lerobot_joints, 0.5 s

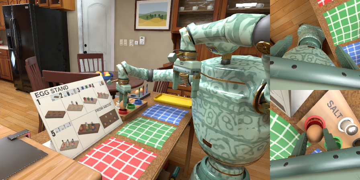R joints 66 71 -40 112 133 -134 76, 468 -394 876, 0 0 -100, 15 -99 0, 40. L joints 148 16 -92 112 164 -103 125, 348 13 1064, 0 0 -100, 0 -100 0, 110. Torso joints 192. Base. Camera 788 571 1252, -37 -89 -28, -93 37 4
{"right_j1.pos": 66.1, "right_j2.pos": 70.5, "right_j3.pos": -39.9, "right_j4.pos": 112.2, "right_j5.pos": 132.9, "right_j6.pos": -134.4, "right_j7.pos": 76.2, "right_grip.pos": 37, "left_j1.pos": 148.2, "left_j2.pos": 16.5, "left_j3.pos": -91.6, "left_j4.pos": 112.1, "left_j5.pos": 164.1, "left_j6.pos": -102.7, "left_j7.pos": 125.1, "left_grip.pos": 100, "t1.pos": 192.1, "forward.pos": 0.0, "left.pos": 0.0, "turn_left.pos": 0.0}

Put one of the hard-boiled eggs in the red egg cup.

{"right_j1.pos": 63.9, "right_j2.pos": 70.6, "right_j3.pos": -39.2, "right_j4.pos": 112.7, "right_j5.pos": 130.6, "right_j6.pos": -132.4, "right_j7.pos": 74.8, "right_grip.pos": 34, "left_j1.pos": 148.2, "left_j2.pos": 16.5, "left_j3.pos": -91.6, "left_j4.pos": 112.1, "left_j5.pos": 164.1, "left_j6.pos": -102.7, "left_j7.pos": 125.1, "left_grip.pos": 100, "t1.pos": 192.1, "forward.pos": 0.0, "left.pos": -0.1, "turn_left.pos": 0.0}
